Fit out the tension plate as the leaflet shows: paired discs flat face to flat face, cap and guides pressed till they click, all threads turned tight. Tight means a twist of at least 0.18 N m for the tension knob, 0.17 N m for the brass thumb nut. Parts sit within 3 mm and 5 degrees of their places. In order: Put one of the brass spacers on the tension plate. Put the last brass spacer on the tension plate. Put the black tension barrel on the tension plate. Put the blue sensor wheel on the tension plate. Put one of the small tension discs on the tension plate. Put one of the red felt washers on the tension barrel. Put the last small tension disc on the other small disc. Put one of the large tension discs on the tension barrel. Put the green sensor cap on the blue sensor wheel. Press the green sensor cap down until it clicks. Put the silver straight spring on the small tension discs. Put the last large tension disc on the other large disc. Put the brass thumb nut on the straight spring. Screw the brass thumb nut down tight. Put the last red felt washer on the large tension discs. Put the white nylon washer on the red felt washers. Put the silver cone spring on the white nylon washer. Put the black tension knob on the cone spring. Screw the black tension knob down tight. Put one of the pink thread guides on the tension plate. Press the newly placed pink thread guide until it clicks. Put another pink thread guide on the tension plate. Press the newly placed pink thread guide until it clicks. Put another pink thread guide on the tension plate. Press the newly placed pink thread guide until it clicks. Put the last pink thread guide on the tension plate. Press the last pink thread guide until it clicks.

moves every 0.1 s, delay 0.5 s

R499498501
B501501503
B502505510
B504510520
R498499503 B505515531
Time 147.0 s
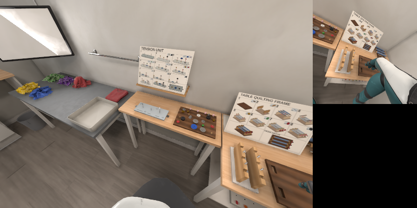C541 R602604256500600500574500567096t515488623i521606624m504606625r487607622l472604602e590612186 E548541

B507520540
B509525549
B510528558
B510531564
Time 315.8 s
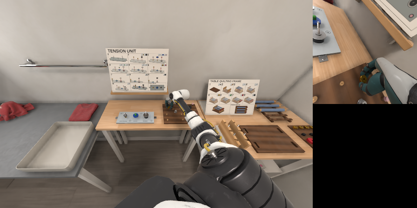C542 R528658409500600500445500583017t515528624i525559626m506562625r490541559l479540554e561610310 E463541

R449484482499492500500
R452483484500489500500
R463482488500485500500
R477483492500483500500
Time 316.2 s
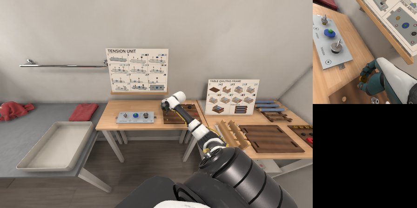C542 R513652396500600501444499583017t515528624i524559626m507562625r490542556l478542552e558617304 E463541

R487487495500482500500
R492491495500481500500
R487495492500481500500
R480499488500481500500
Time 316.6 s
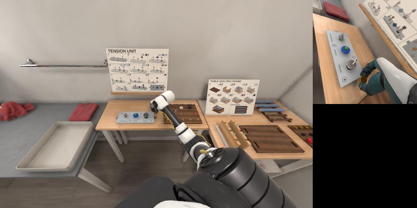C542 R492646389500600500433500574017t515528624i524559626m507562625r490543556l478542551e543621304 E463541

R476503486500482501500
R478507487500483501500
R485508490500485500500
R493507495500489500500
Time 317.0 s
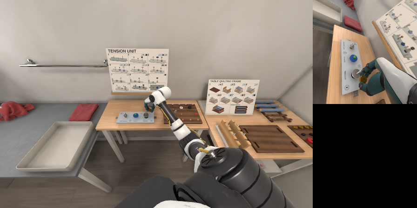C542 R487642386501600500416500554017t515528624i524559626m507562625r490543556l478542551e540619308 E463541

R498504498
hold
R500498498500500500500
Rt503515496
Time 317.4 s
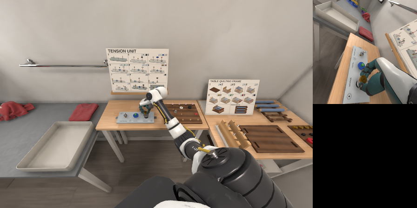C542 R478644382500600500405500532017t515528624i524559626m507562625r490543556l478542551e534619308 E463541

hold
B507502506
B517505514
B527508522
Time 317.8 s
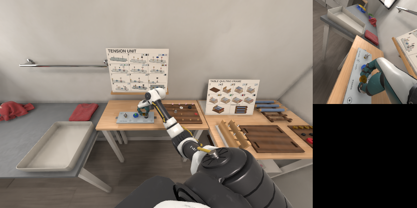C542 R476646381500600500403500523017t515528624i524559626m507562625r490543556l478542551e532619308 E463541

B532510527
B532510526
B527508521
B516505513
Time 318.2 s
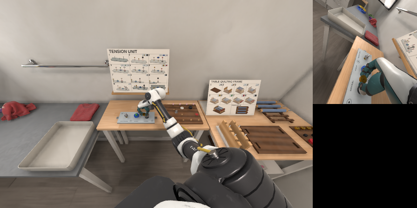C542 R476646381499600501403499523017t516528624i525559626m507561625r490543556l478542551e530619310 E463541

hold
hold
hold
hold
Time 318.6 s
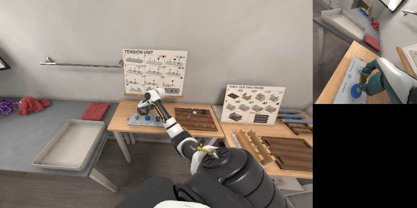C543 R477647380500600500403500523017t516528624i525559626m507561625r490543556l478542551e534619307 E463541

hold
hold
hold
hold
